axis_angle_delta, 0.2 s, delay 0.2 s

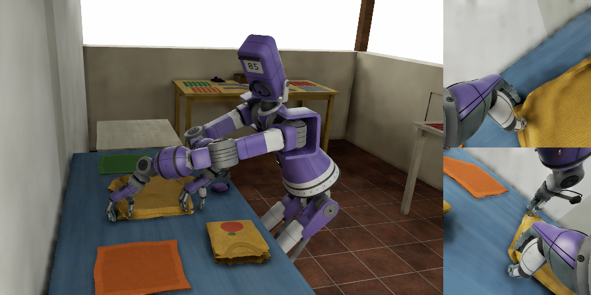R 440 120 816, 6 0 -100, 100 6 6, 36, tips 15 21 124, 21 72 125, 4 73 125, -12 73 122. L 716 124 816, 0 0 -100, -100 0 0, 37, tips 14 -20 125, 21 -72 125, 4 -73 125, -12 -73 122. Base. Camera 746 1501 1560, -27 -91 -32, -96 27 5

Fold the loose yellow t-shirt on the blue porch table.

right position: 0.1 -0.1 -0.3; rotation: -0.02 0.12 -0.99 0.5; gripper: 1.3; thumb: 0.2 1.9 -0.4; index: 0.0 -1.0 -0.2; middle: 0.0 -0.5 -0.1; ring: 0.0 -0.6 0.0
left position: -0.1 0.0 -0.4; rotation: 0.54 0.84 -0.02 0.1; gripper: 2.5; thumb: 0.1 -0.5 0.0; index: 0.0 0.4 0.0; middle: 0.0 0.4 0.0; ring: 0.0 0.5 0.0
